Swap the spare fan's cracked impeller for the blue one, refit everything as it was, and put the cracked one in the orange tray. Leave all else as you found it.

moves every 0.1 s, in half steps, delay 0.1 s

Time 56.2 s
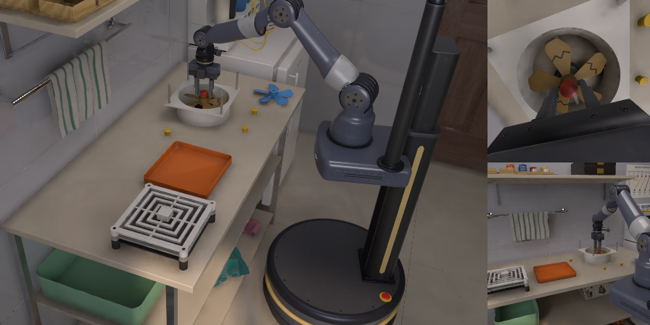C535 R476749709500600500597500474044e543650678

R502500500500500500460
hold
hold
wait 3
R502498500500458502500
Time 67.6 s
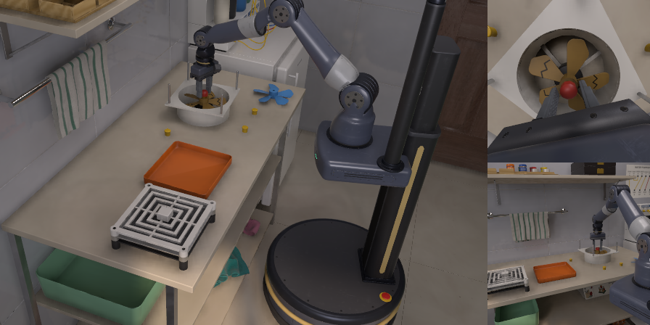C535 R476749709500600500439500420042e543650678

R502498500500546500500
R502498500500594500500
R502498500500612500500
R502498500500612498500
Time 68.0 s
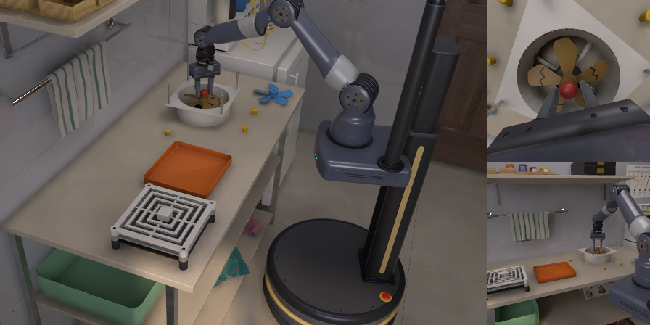C535 R476749709500600500407500463042e543650678

R502498500500614498500
R502500500500614498500
R502498500502612500500
R502498500502612500500
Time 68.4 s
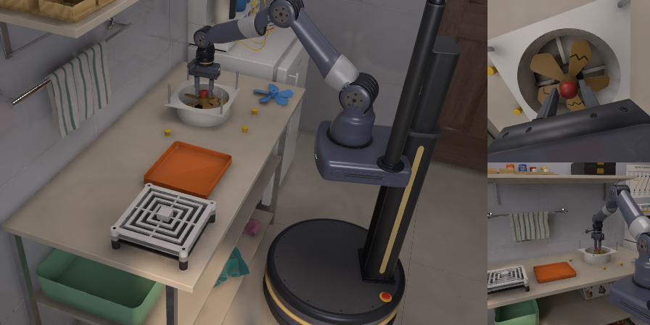C535 R476749709500600500406500534042e543650678

R502498498500612500500
R502500500498612498500
R502498500500612498500
R502498500500614500500
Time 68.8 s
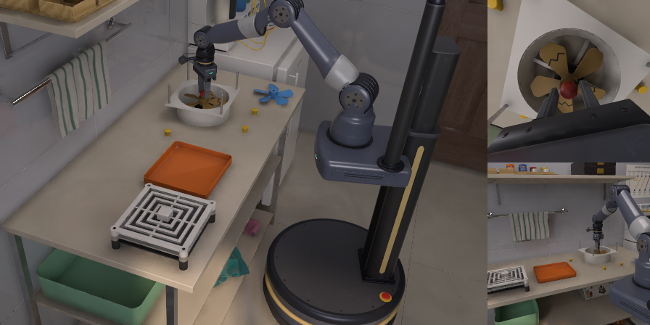C535 R476749709500600500462500592042e543650678

R502498498500612500500
R502498500500610498500
R500498500500610498500
R502498500500612500500
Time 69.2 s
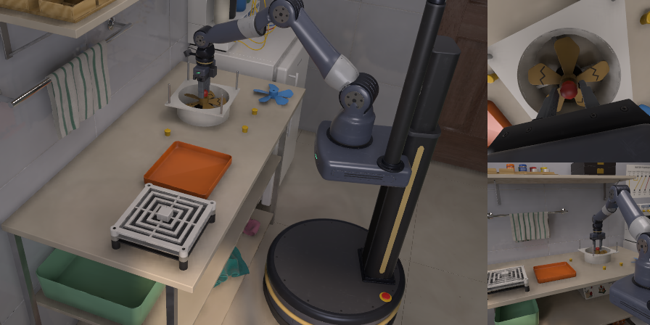C535 R476749709501600500542500591042e543650678

R502498500500614500500
R502498500500614500500
R502500500500612500500
R502498500500612498500
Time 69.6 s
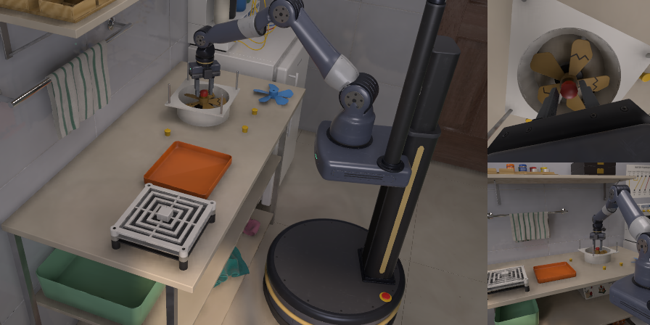C535 R476749709500600500596500529042e543650678

R502498500500612498500
R502498500500610500500
R502498500500610500500
R502498500500612498500
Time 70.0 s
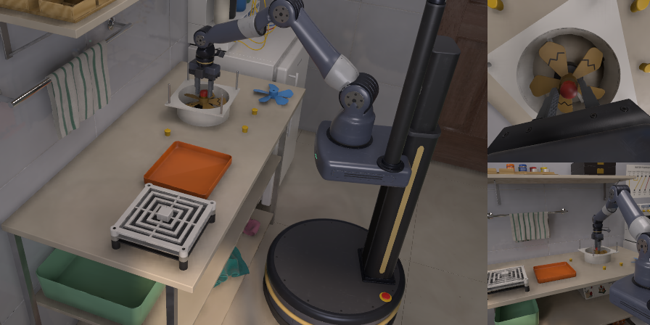C535 R476749709500600500580500440042e543650678

R502500500500614498500
R502498500502610500500
R502498500502610500500
R502498498500604500500
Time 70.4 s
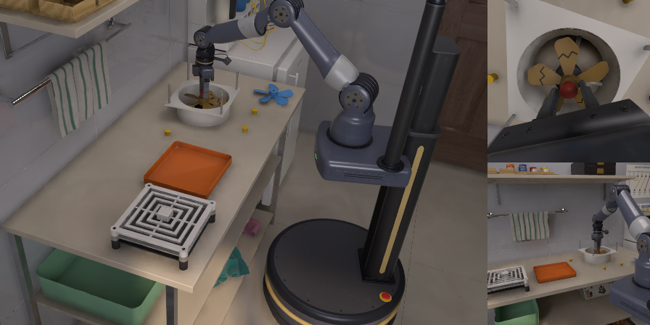C535 R476749709500600500520500402042e543650678

R502500500500566500500
R502498500500524500500
hold
R502498500500500500460
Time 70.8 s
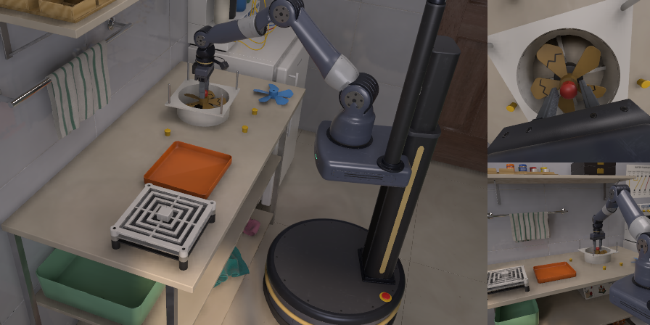C535 R476749709500600500480500402042e543650678

R502498500500500500460
R502498500500500500461
hold
hold
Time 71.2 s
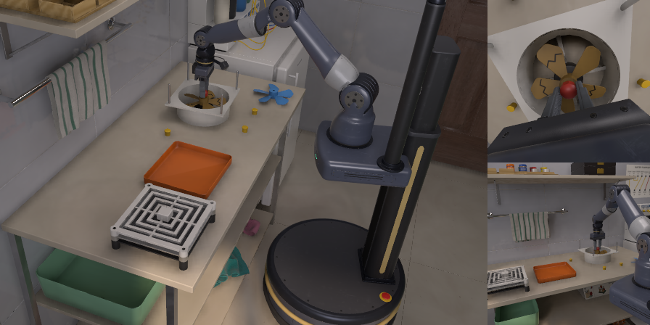C535 R476749709500600500480500402029e543650678

hold
R502498500500452500500
R502498500500406500500
R502498500500390502500
R502498500500388502500
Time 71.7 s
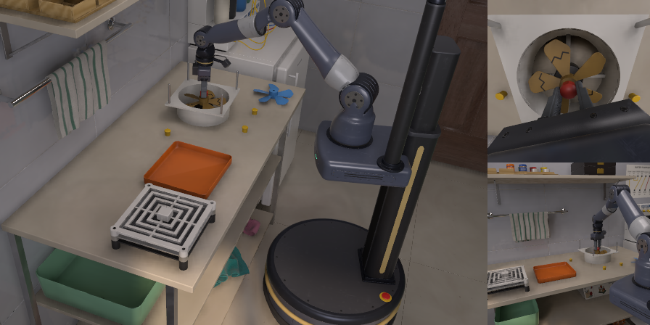C535 R476749709500600500513500401029e543650678

R502498500500390502500
R502498500500388502500
R500500500500388502500
R500500500498388502500
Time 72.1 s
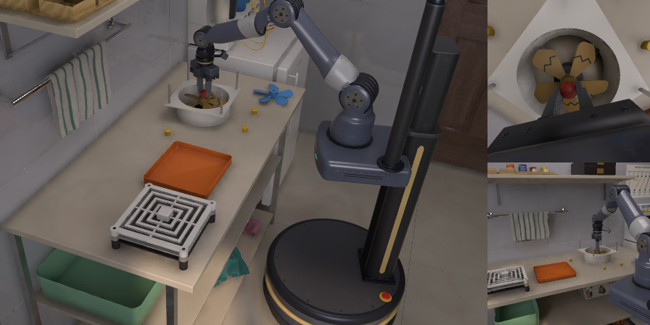C535 R476749709500600500582500443029e543650678

R500500500498390502500
R500500500498386502500
R500500500500386502500
R500500500498388502500
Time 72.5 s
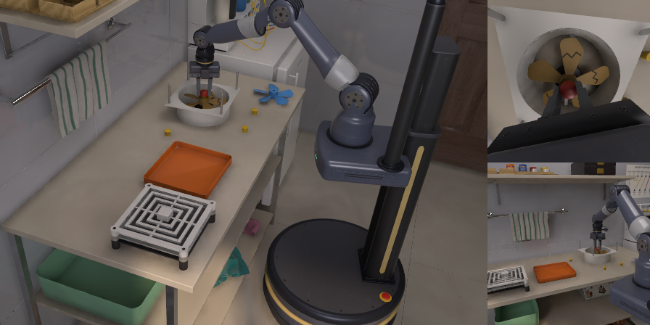C535 R476749709501600500597499523029e543651678

R500500500498386502500
R500500500498388504500
R500500500498386504500
R500500500498388502500
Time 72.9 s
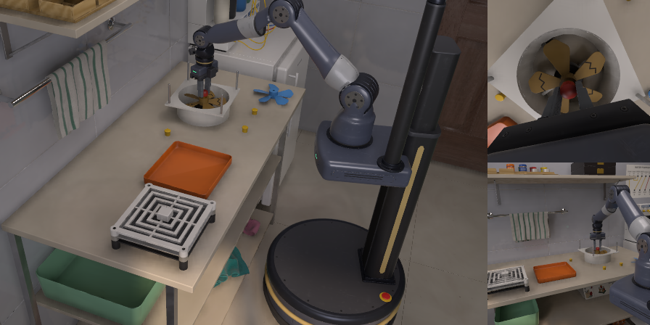C535 R476749709501600501549499587029e543650678

R500500500498388502500
R500500500498388502500
R500500500498386502500
R500500500498388502500
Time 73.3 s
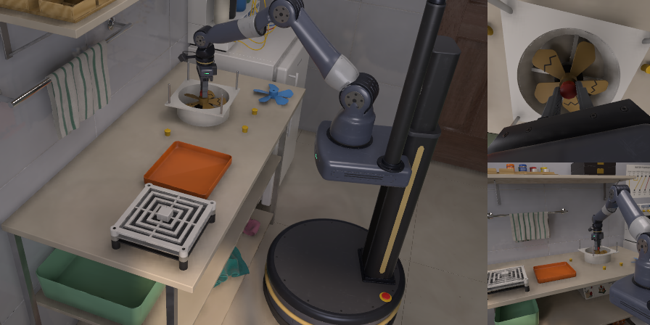C535 R476749709500600501468499595029e543650678

R500500500498386500500
R502500500498388500500
R502500500498390500500
R502500500498388500500
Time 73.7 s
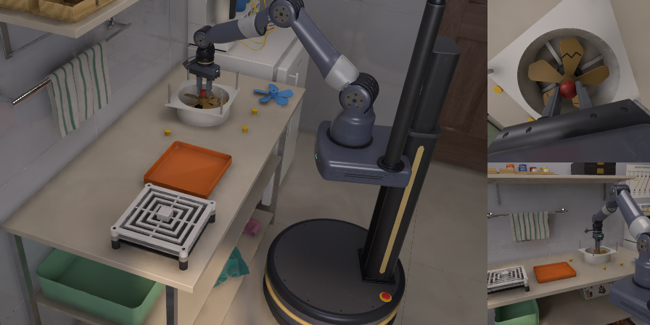C535 R476749709500600501409500541029e543650678

R500500500498386500500
R500500500500386502500
R500500500500388502500
R500500500500394502513
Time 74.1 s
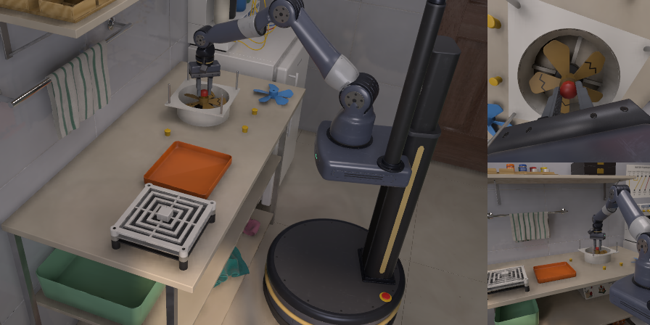C535 R476749709500600500408500460029e543650678

R500500500500436502500
R502500500498476500500
hold
hold
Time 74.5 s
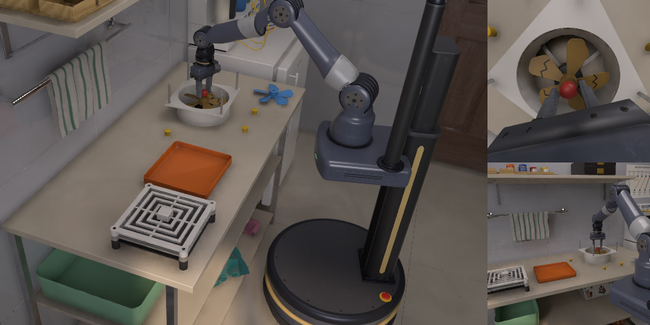C535 R476749709500600500440500420042e543650678

hold
R502498498502546500500
R502498498502592500500
R502498500500610500500
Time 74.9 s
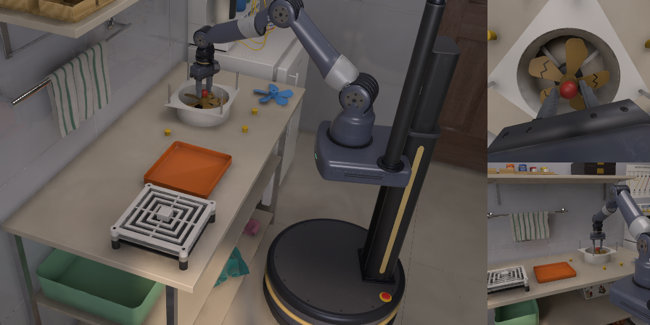C535 R476749709500600500430500429042e543650678

R502498502500612500500
R502498500500612500500
R502498498500610500500
R502498500500610498500
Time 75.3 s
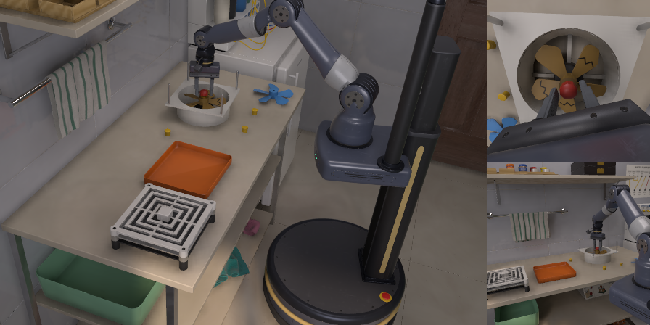C535 R476749709500600500401500513042e543650678

R502500500500614498500
R502500500500614500500
R502498500500610500500
R502498500500610498500
